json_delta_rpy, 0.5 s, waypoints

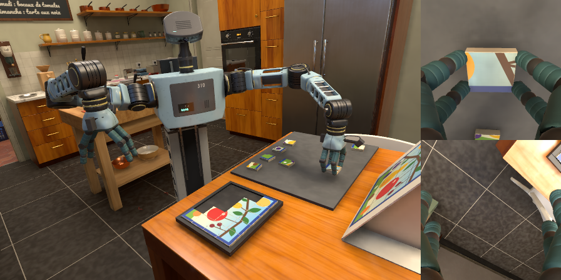R 451 -361 261, 0 0 -100, 43 91 0, 112, tips 19 -66 131, 19 66 131, -19 66 131, -19 -66 131. L 530 383 60, 0 0 -100, 43 -90 0, 45, tips 19 31 131, 19 -30 131, -19 -30 131, -19 31 131. Base. Camera 1146 -302 526, -88 31 -36, 36 93 -9

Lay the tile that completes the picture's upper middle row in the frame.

{"right": {"position": {"x": 0.1, "y": -0.2, "z": -0.1}, "rotation": {"roll": 0.1, "pitch": 0.0, "yaw": 0.0}, "index": {"index_x": 0.0, "index_y": -0.1, "index_z": 0.0}, "middle": {"middle_x": 0.0, "middle_y": -0.1, "middle_z": 0.0}, "ring": {"ring_x": 0.0, "ring_y": 0.1, "ring_z": 0.0}}, "left": {"position": {"x": -11.6, "y": -130.1, "z": 11.0}, "rotation": {"roll": 0.1, "pitch": 0.6, "yaw": -32.4}, "grip": 0.27, "thumb": {"thumb_x": 0.0, "thumb_y": -7.9, "thumb_z": -1.1}, "index": {"index_x": 0.0, "index_y": 12.8, "index_z": -2.7}, "middle": {"middle_x": 0.0, "middle_y": 12.7, "middle_z": -2.7}, "ring": {"ring_x": 0.0, "ring_y": -13.0, "ring_z": -2.7}}, "base": {"forward": 0.1, "left": 0.0, "turn_left": 0.0}}
